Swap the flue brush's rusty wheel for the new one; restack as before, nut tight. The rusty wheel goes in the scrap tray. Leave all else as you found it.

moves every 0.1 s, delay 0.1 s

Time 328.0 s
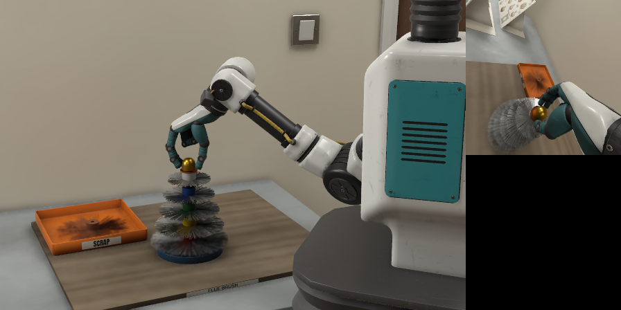C517 R480617630500600501408500538031t514523624i524568625m506570625r490542559l478540554e564609589

R501499498499503500500t501505500i500496500m500495500
R500499498500504500500t501505498i499498499m500499499r500500501
R500499498500504500500t502515495i498493497m500494497r500500498l500501498
R500498498500503500500t503524492i498489497m500490496r500500497l501500497
R500498499500505500500t504529489i498486496m499488495r500500497l501500497
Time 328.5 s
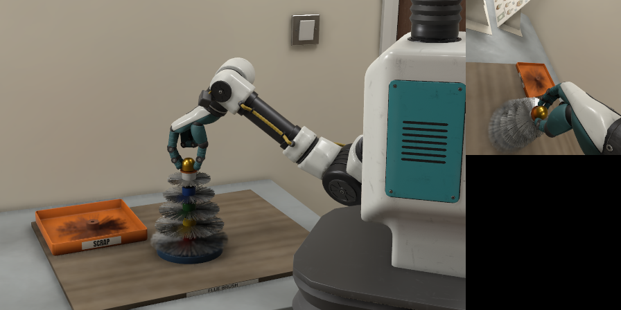C517 R480618629500600500409500542023t514528624i524566625m506565625r490540565l479539559e563610588

R500497499501512500500t504524492i499488497m499490496r500500497l501500497
R500497498501521500500t504523492m500491496r500500497
R500497499500527500500t505524491i498488496r500500497l500500498
R500497499500529500500m500490496r500500497l500500498
R500497499501529500500t509523492i498490497m499490496l500500498
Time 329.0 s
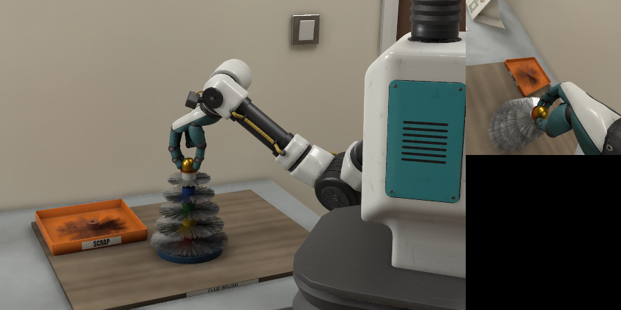C517 R480618629500600500423500564020t510529623i524564625m507565624r491540560l479539555e558613582

R501497499501529500500t512521493i498492497m499490496r500501497l500501498
R501497500500529500500t514520494i498493498m499491497
R501497499500528499500t515519495l500501499
R501497499501520499500t515518495i498494498m499492497r499501499l500501499
Rt516517495
